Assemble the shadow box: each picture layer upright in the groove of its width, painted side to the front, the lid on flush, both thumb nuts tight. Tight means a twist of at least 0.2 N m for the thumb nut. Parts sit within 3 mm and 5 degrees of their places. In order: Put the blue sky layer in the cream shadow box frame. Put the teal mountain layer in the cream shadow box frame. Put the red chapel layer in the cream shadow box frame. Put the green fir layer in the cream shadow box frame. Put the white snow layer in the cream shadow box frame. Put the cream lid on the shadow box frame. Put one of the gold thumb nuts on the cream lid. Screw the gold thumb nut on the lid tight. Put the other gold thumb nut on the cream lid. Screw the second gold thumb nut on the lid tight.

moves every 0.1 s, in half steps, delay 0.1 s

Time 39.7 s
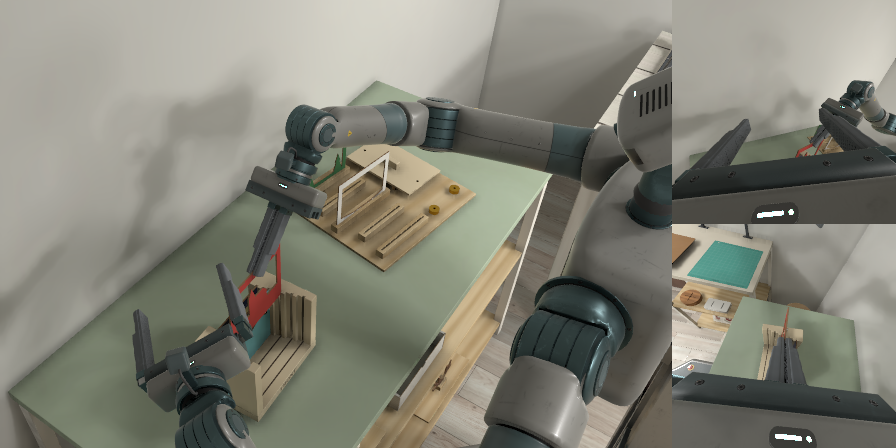C544 R475737461466574442413499550002e561717549 L452705424470511595586459532128e529733308

R504542501
R504572501
R504594501
R502602501
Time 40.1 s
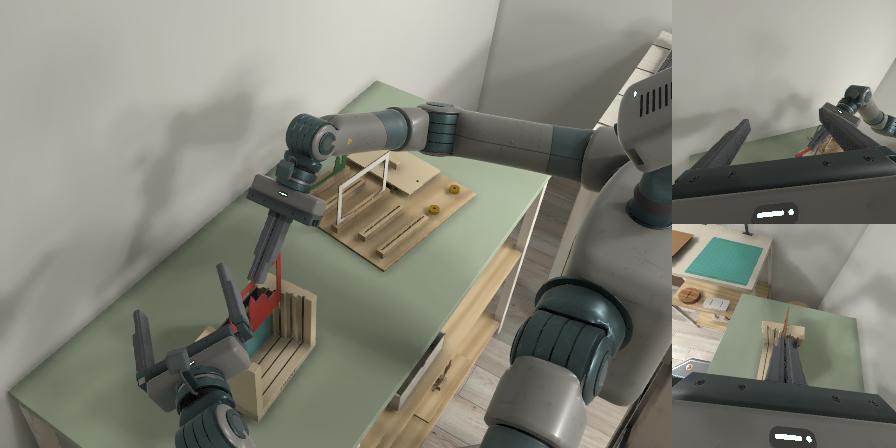C544 R475745461466574442413499550002e563723549 L452705424470511595586459532128e529733308

R504600501
R504584501
R504568501
R504550501
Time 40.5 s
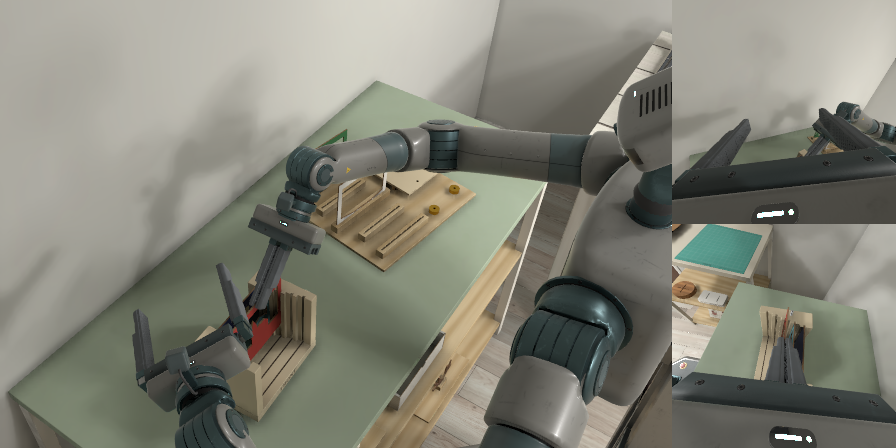C544 R475762461466574442413499550002e566733548 L452705424470511595586459532128e529733308

R502536501
R502526501
R502518501500500500511
R504510501
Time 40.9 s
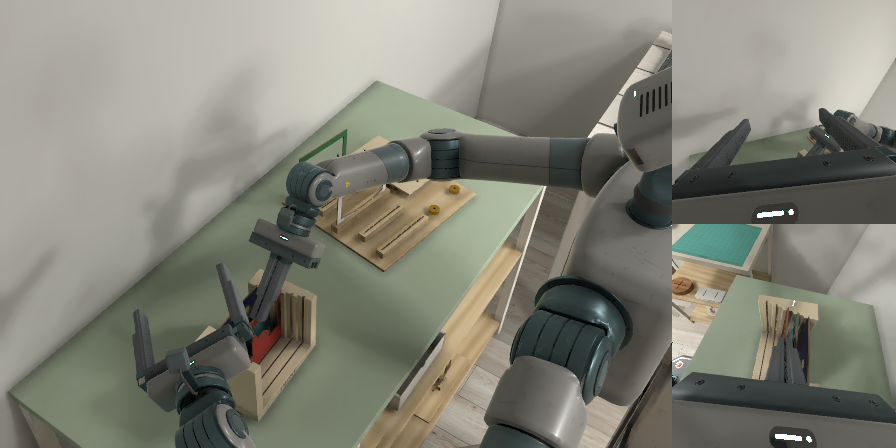C544 R475769461466574442413499550002e567736547 L452705424470511595586459532128e529733308

hold
hold
hold
R502498499
hold
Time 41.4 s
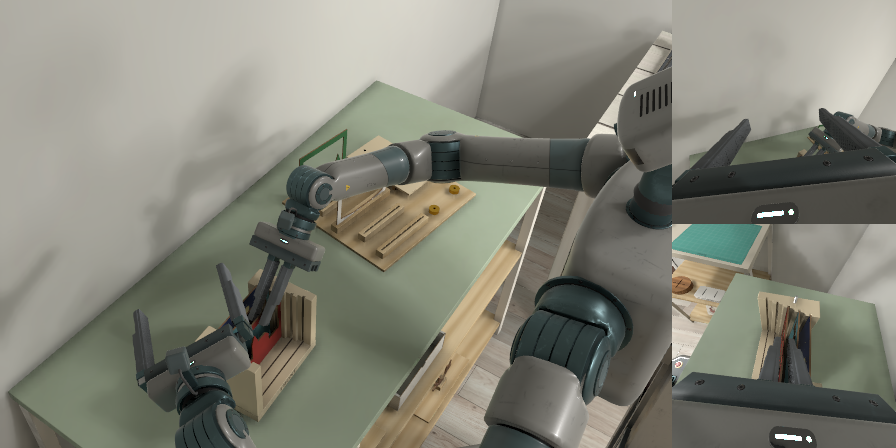C544 R475770461466574442413499550013e567736548 L452705424470511595586459532128e529733308

hold
hold
R504476501
R503456503
R506444510
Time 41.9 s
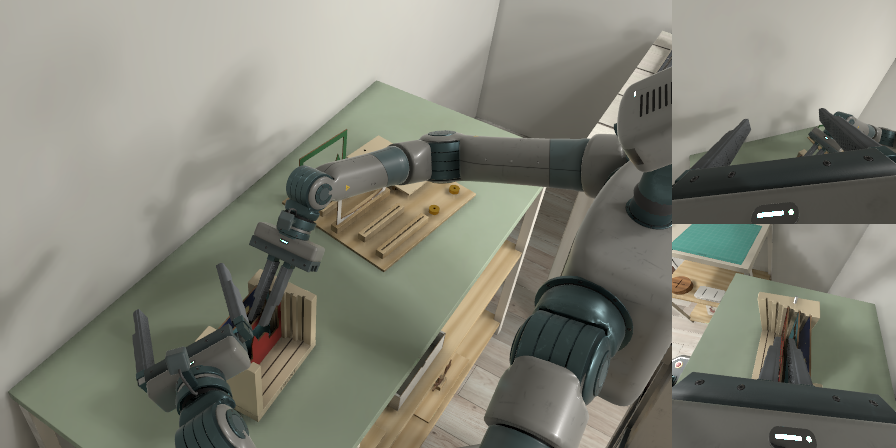C544 R475770461466574442413499550013e567736547 L452705424470511595586459532128e529733308

R508448523
R515452552500502500500
R519456582498504501517
R526464609498506501500
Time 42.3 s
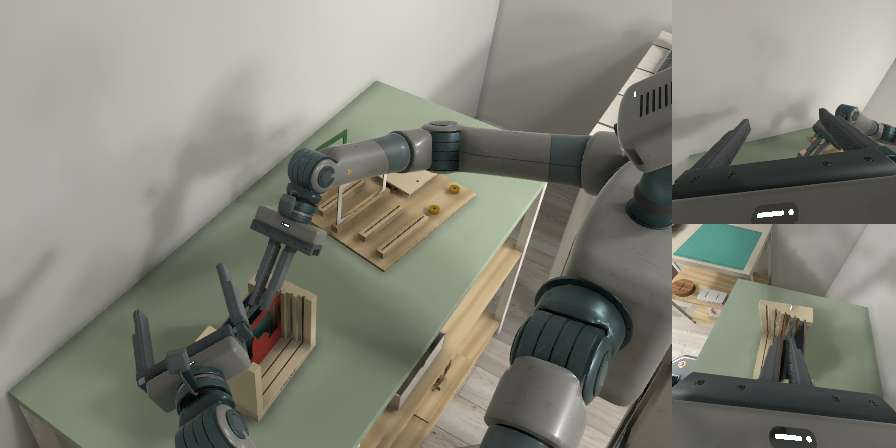C544 R476761465466574442413499550013e567731551 L452705424471511595586459532128e529733308

R531472621
R531480627498506501500
R531486627498506501500
R531490629498506501500
